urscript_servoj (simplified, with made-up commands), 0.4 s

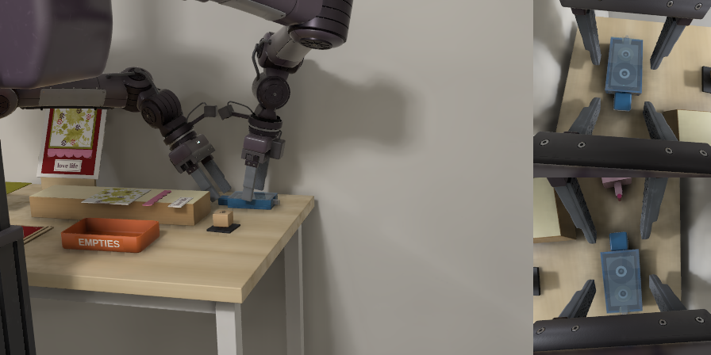R joints 66 39 -86 77 -69 -5 27, 513 -176 835, -3 20 -98, 99 14 0, 76. L joints 39 9 -51 68 -60 -27 27, 504 -101 828, 7 -57 -82, -99 -13 0, 60. Torso joints 788. Base. Camera -825 -788 1223, 89 39 -24, 39 -92 -3
right: servoj([1.1556, 0.6747, -1.4964, 1.3409, -1.2126, -0.0860, 0.4653])
right: rq_move(79)
left: servoj([0.6744, 0.1641, -0.8938, 1.1794, -1.0453, -0.4671, 0.4648])
left: rq_move(115)
set_torso([0.788])
set_base([0.000, 0.000, 0.0000])

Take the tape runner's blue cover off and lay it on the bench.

right: servoj([1.1399, 0.6644, -1.5026, 1.3191, -1.1917, -0.0912, 0.4513])
left: servoj([0.6735, 0.1426, -0.9090, 1.1374, -1.0118, -0.4600, 0.4367])
set_base([0.000, 0.000, -0.0001])
